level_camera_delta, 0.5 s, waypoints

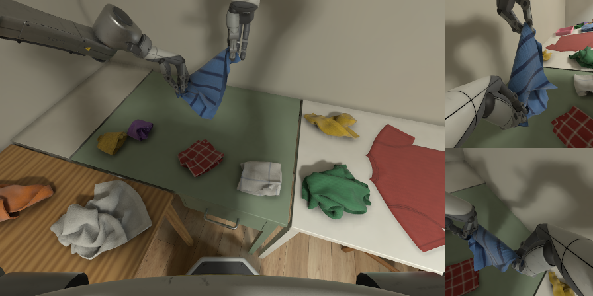R 31 280 533, -6 93 -36, 4 36 93, 0, tips 18 46 134, 26 55 136, 7 52 136, -11 51 131. L -143 401 545, 15 97 -20, -81 0 -59, 0, tips 17 -43 135, 25 -53 135, 10 -58 136, -11 -51 131. Base. Head 0 53. Camera 1394, 0 80 59, 100 0 0

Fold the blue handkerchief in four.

R486491496498499496500t505538478i492476488m498488493 L496505500499496500500t506459478i494523488m496515492r500500499 B500500500 E500500
